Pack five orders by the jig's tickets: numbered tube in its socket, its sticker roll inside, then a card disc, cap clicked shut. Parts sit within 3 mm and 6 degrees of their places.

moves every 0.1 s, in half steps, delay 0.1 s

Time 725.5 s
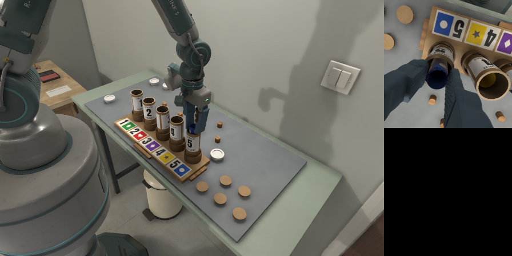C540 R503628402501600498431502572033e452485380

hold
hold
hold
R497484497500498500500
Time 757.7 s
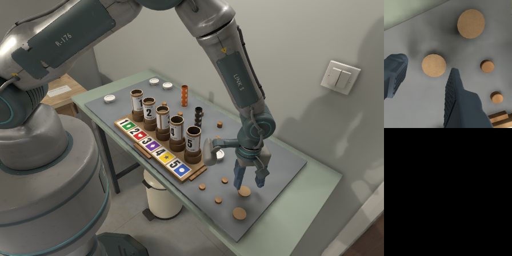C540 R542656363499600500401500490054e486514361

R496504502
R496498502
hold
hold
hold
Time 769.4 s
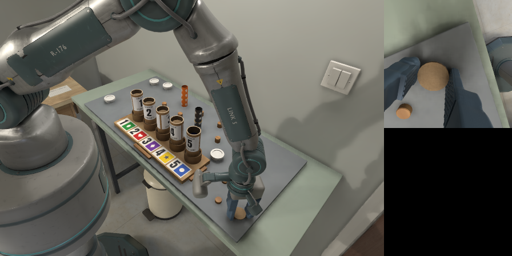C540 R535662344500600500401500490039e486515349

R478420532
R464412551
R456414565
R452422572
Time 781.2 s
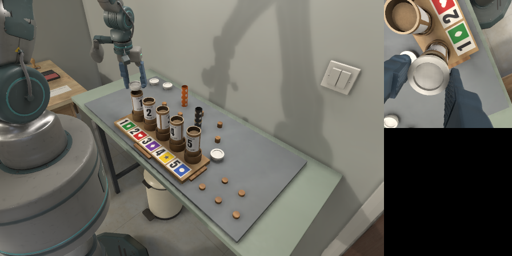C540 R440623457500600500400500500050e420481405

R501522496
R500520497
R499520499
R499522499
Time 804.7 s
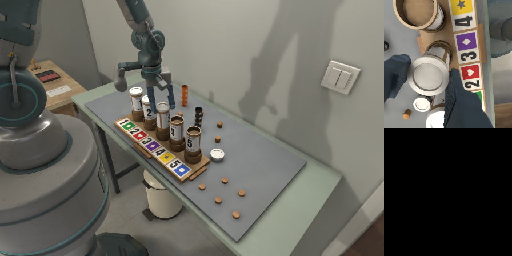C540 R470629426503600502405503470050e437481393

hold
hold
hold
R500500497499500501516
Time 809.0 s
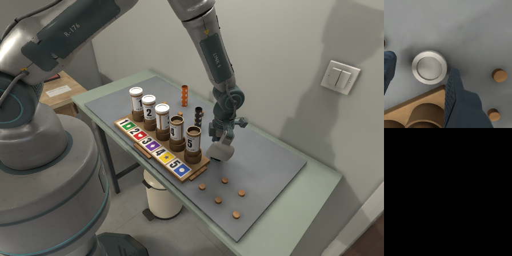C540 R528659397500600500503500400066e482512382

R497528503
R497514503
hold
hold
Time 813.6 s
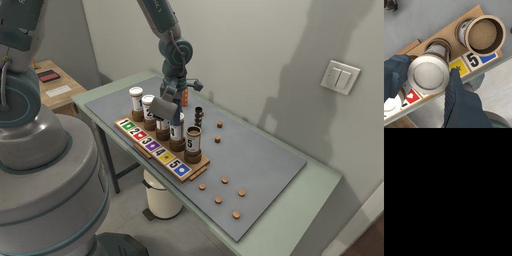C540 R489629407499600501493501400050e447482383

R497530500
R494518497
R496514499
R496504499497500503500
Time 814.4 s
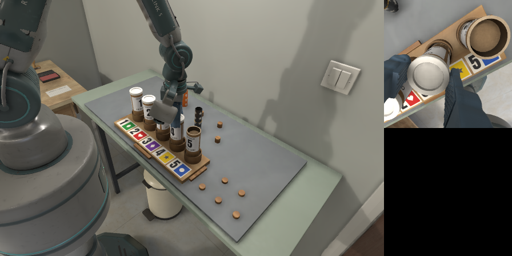C540 R489629407500600503493503400050e447482382

hold
R499496499501500501500
hold
hold
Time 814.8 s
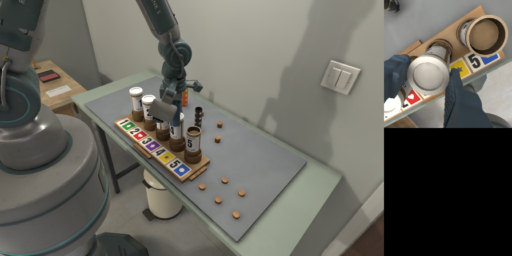C540 R489629407499600503493503400050e447482382

hold
R499502499
R500504500501500499500
R500506500
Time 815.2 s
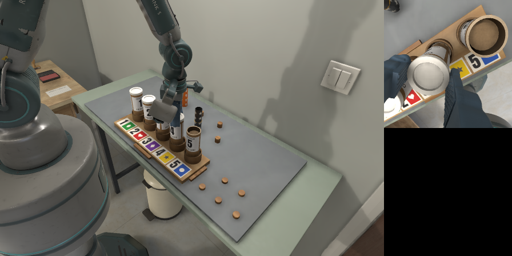C540 R489629407500600504493504400050e447482382

R499506499
R497504500
hold
hold
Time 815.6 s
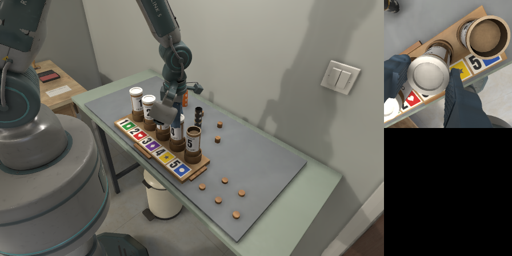C540 R490630407500600504493504400050e448483382

R499502499500500500516
hold
hold
hold
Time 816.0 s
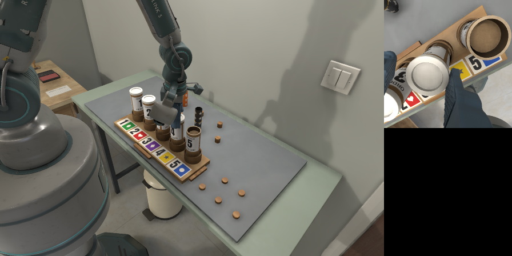C540 R490631407500600504493504400066e449483383

R496482499
R497458497
R494442503500498500500
R491442519500492503500
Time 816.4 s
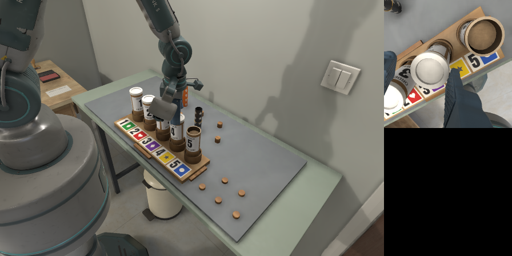C540 R489622407500600504494504400066e443479380

R480456547499482507500
R472476577498474511500
R465494596496468513500
R462506602498464514500
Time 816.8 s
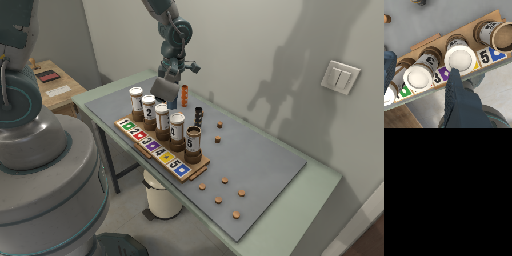C540 R483618424491600500514501401066e440480386

R460516602498462514500
R460526599496464513500
R462538596496466513500
R464550592496468513500
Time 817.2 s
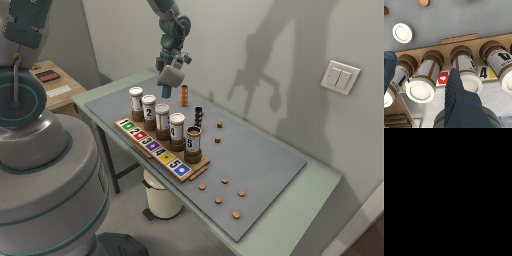C540 R476623443484598494537500407066e443488402

R469564583496470510500
R473578570496474507500
R479588552497480506500
R486594536499486504500
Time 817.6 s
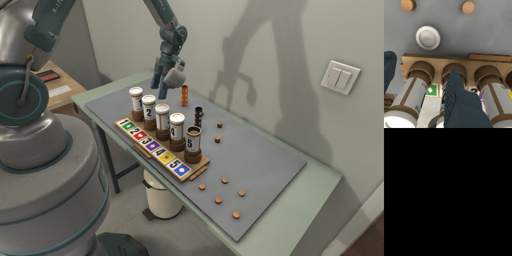C540 R471639459480597486554499416066e447503419

R492586520501492501500
R496566507
R499538499503500500500
R498516496
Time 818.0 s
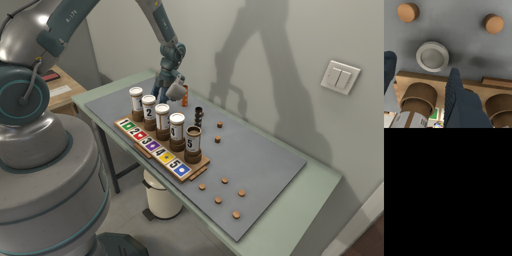C540 R469654462479597485558500418066e451514427

R500502497
hold
hold
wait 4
R498516496
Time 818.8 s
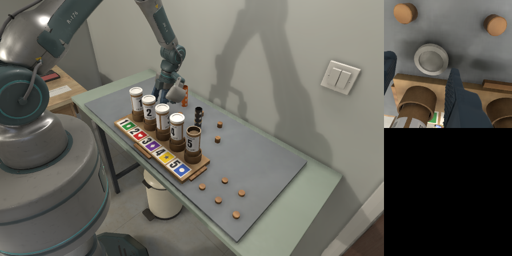C540 R470655462479597485557500418066e451514427

R496536496
R496542499
R496532502
R497516500
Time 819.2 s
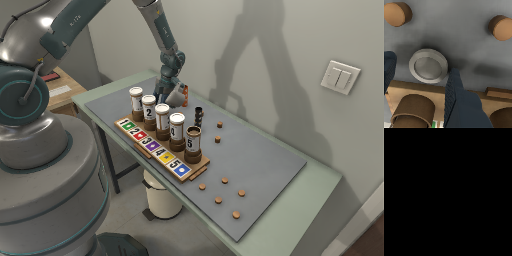C540 R469663462479597485557500418066e453520430

hold
hold
R499496499500500500477
R499498499
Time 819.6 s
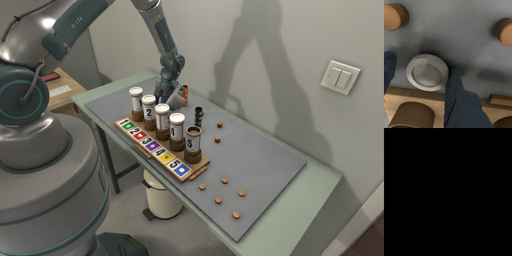C540 R469663463479597485557500418066e453520430

hold
hold
hold
hold
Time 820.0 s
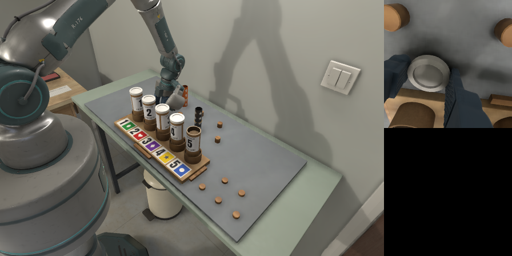C540 R469663463479597485557500418050e453520430

R500492497
R501468496500500500490
R501438493
R502412486500504500500
R506396479500506500500
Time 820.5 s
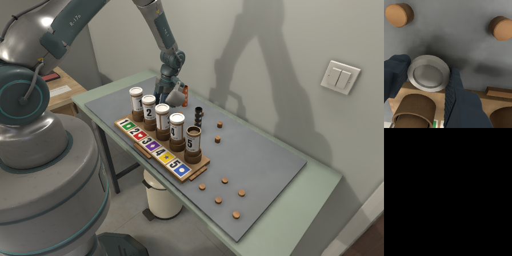C540 R469655462479597485557500418050e450512426

R514392467500510500500
R521398454499514501500
R526410440499518501500
R534420428499522501500
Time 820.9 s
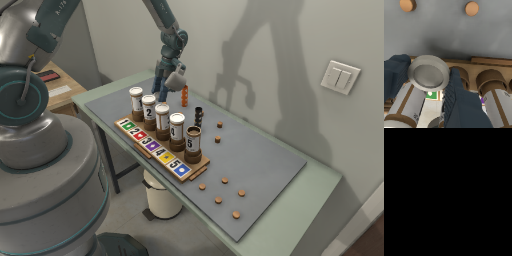C540 R473633454478597488550500413050e447497412

R540436417499526501500
R542450408499528501500
R543464404499530499500
R546474401499530499500
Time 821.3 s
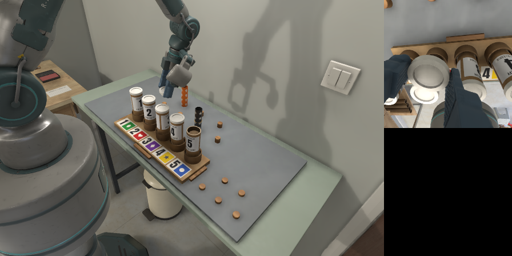C540 R483620434475597493528501404050e448488396

R547484399499530499500
R549490398497532500500
R549494398497532500500
R550496399499532499500
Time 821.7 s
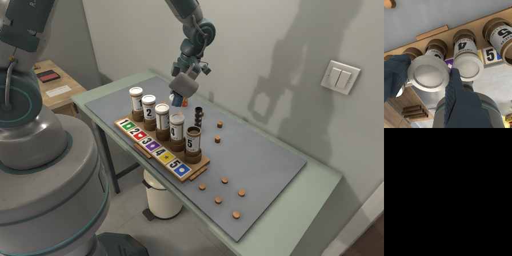C540 R493617412474596499505500400050e452485383

R546502404499530499500
R541510412499526499500
R530520435499520499500
R520524461499512499500
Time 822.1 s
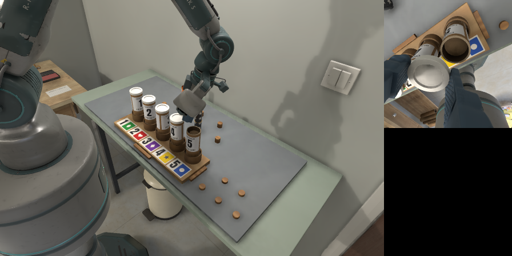C540 R501619395474597504487501401050e457486374

R508516483
hold
hold
hold
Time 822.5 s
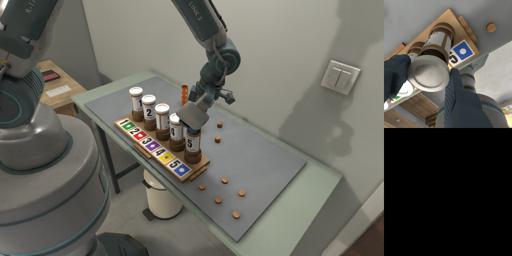C540 R503622392475597504483500401050e459487373

hold
hold
R497498503
hold
R497498503
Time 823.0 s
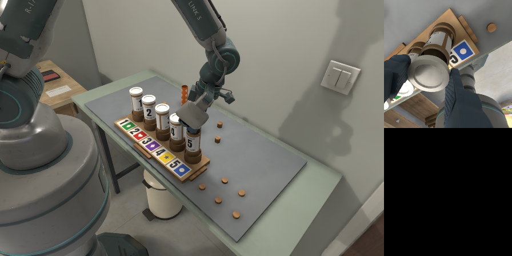C540 R503622392475597504484500401050e459487373

hold
hold
hold
R497510500
R494520500500500503500
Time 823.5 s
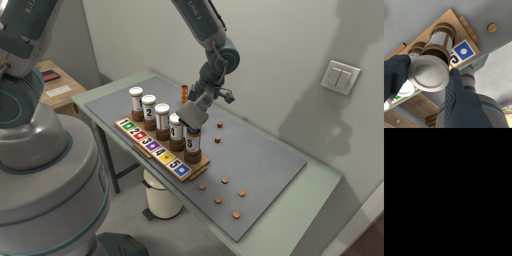C540 R503623392475597504484500401050e460488373

R494524500
R497522500
R497522500
R497522500
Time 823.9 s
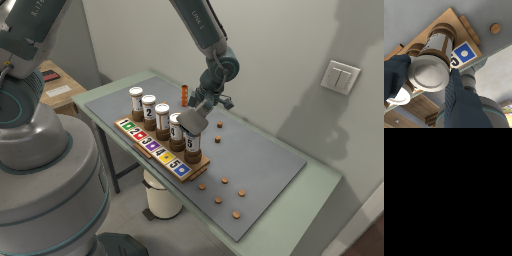C540 R503628392473596504484500401050e463490374

R496528502
R497522500
R497522500
hold
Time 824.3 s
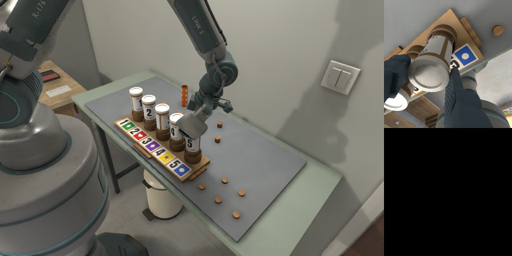C540 R503630392474596506484502401050e465492374

R496512502
R494502500497502500500
R494494500
R494486500500502500500
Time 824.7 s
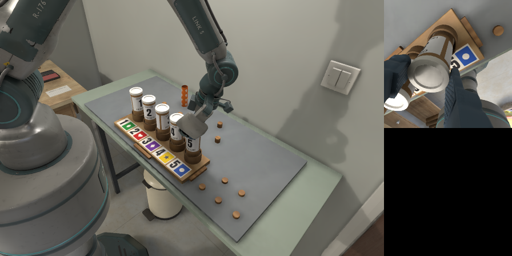C540 R503630393474596506483502401050e464491374

hold
hold
R497496500
hold
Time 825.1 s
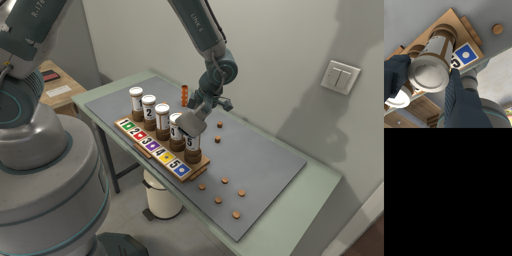C540 R503628393474596506483502402050e463490374

hold
hold
R497500497501500499500
R498504496
R498506496
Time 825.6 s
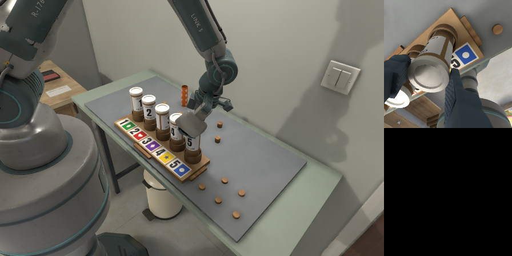C540 R503629392474596507483502402050e463491374

R499506499
R497504500
hold
hold
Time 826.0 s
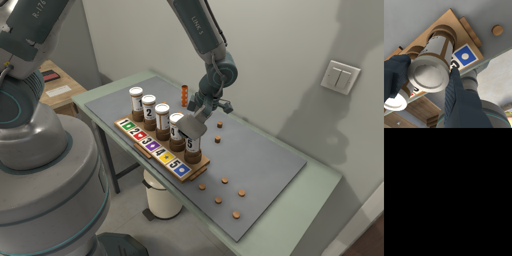C540 R503630392474596507483502402050e464491374

R497500500500500500516
hold
hold
hold
